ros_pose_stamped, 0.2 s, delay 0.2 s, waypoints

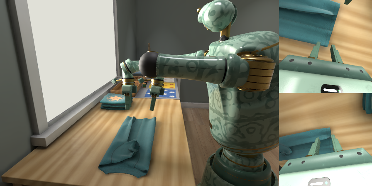R 579 -72 85, 1 8 -100, -1 -100 -8, 38. L 449 -70 85, 17 8 -98, -1 -100 -8, 35. Base. Camera 379 829 419, 15 -95 -27, -99 -15 -1
right_pose: {position: {x: 0.5786, y: -0.0723, z: 0.0849}, orientation: {x: -0.999, y: 0.007, z: -0.005, w: 0.040}}
right_gripper: {position: 0.0378}
left_pose: {position: {x: 0.4492, y: -0.0704, z: 0.0845}, orientation: {x: -0.995, y: 0.008, z: -0.087, w: 0.041}}
left_gripper: {position: 0.0351}
base: {forward: 0.0000, left: 0.0000, turn_left: 0.000}

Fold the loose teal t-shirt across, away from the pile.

right_pose: {position: {x: 0.5790, y: -0.0710, z: 0.0838}, orientation: {x: -0.999, y: 0.007, z: -0.005, w: 0.039}}
left_pose: {position: {x: 0.4493, y: -0.0695, z: 0.0839}, orientation: {x: -0.995, y: 0.008, z: -0.087, w: 0.040}}
base: {forward: -0.0015, left: -0.0052, turn_left: 0.001}
